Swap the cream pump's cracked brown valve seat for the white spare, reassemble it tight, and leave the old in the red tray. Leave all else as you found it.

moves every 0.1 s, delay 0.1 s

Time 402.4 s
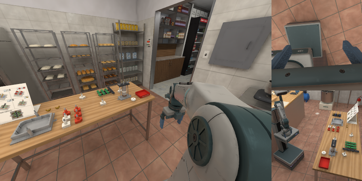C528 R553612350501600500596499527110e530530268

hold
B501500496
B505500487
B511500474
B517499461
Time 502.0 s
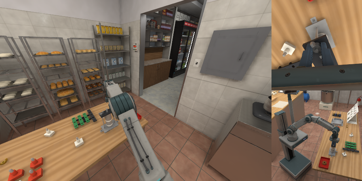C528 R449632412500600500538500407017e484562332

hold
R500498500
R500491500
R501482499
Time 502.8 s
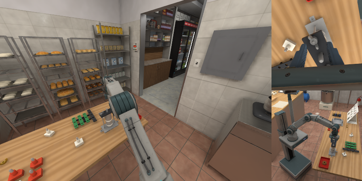C528 R450621409500600501537501407053e486558328

R512484456
R512485457
R509489467
R506493478
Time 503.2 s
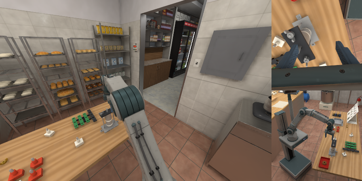C528 R455614391500600501538501407080e493544312

R503497489
hold
hold
hold
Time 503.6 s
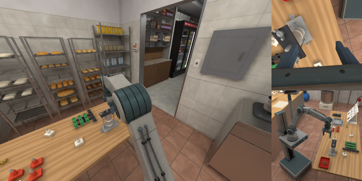C528 R456612385500600501538501407080e496541307

hold
hold
hold
hold
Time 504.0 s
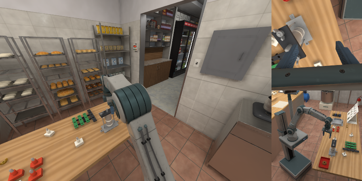C528 R456612385500600501538500407080e496541307

hold
hold
hold
hold
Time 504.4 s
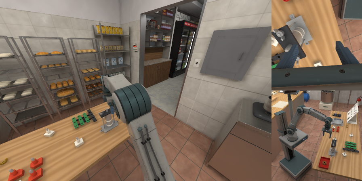C528 R456612385500600501538500407080e496541307

done
